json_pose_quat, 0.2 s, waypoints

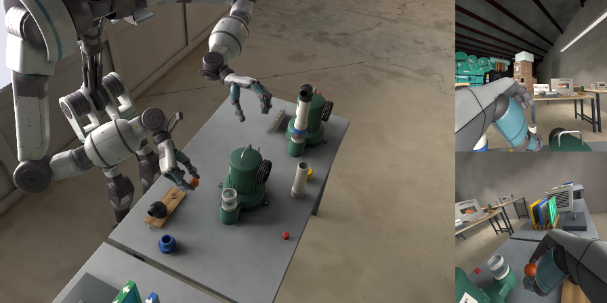R 539 -70 143, 65 29 -70, 41 -91 0, 15, tips 21 34 153, 23 84 155, 9 55 79. L 583 202 306, 67 -38 -64, -74 -38 -55, 70, tips 21 -13 153, 33 -103 154, 9 -103 154. Base. Camera 1171 -657 1125, -45 55 -70, 77 64 1
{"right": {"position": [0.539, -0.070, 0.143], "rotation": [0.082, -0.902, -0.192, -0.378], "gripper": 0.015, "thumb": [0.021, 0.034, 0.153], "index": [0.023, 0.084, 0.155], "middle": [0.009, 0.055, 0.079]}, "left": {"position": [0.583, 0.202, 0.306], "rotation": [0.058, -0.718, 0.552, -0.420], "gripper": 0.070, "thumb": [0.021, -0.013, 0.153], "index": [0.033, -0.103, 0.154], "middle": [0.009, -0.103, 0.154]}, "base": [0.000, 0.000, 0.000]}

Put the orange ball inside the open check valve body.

{"right": {"position": [0.583, -0.058, 0.170], "rotation": [0.093, -0.896, -0.220, -0.375], "gripper": 0.000, "thumb": [0.022, 0.047, 0.150], "index": [0.025, 0.071, 0.152], "middle": [0.009, 0.056, 0.078]}, "left": {"position": [0.583, 0.202, 0.305], "rotation": [0.057, -0.718, 0.552, -0.420]}}
